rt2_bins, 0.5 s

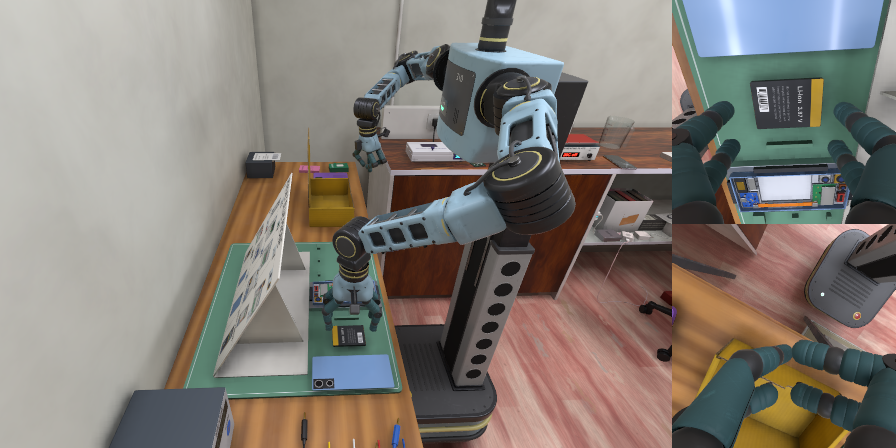R 270 -290 141, -12 -7 -99, -51 86 0, 0, tips 1 0 133, 19 13 106, -19 13 105, -19 -12 105. L 388 351 64, 0 -1 -100, 100 -6 0, 80, tips 19 48 131, 19 -48 131, -19 -47 132, -19 48 132. Base. Camera 458 913 676, -5 -84 -54, -100 5 2

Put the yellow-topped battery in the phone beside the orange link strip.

0 128 128 128 128 128 128 255 128 128 128 128 128 128 128 128 128 128 128 128 129 130 121 128 128 134 73 128 128 128 128 128 128 128 128 128 128 128 128 128 128 128
